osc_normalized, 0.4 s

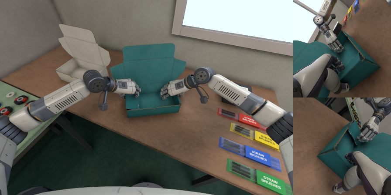R 586 -117 21, 35 3 -94, -17 98 -4, 84, tips 15 -3 125, 21 96 126, 4 96 125, -12 97 122, -28 97 106. L 546 106 62, 38 -5 -92, -18 98 -13, 44, tips 15 -9 124, 21 -68 125, 4 -69 125, -12 -64 122, -27 -66 109. Base. Head 3 50. Camera 124 3 563, 64 3 -77, 5 -100 0

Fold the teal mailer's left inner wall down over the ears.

[0.000, 0.000, 0.000, 0.000, 0.000, 0.000, -0.78, 0.000, 0.000, 0.000, 0.000, 0.000, 0.000, 0.000, 0.000, 0.000, 0.000, 0.000, 0.000, 0.000, 0.000, 0.000, -0.018, 0.039, -0.084, 0.143, -0.290, -0.056, 0.82, 0.008, -0.090, -0.019, 0.000, 0.071, -0.011, 0.000, 0.053, -0.010, 0.000, 0.038, 0.000, 0.000, 0.039, 0.000, 0.000, 0.000, 0.000, 0.000, 0.000]
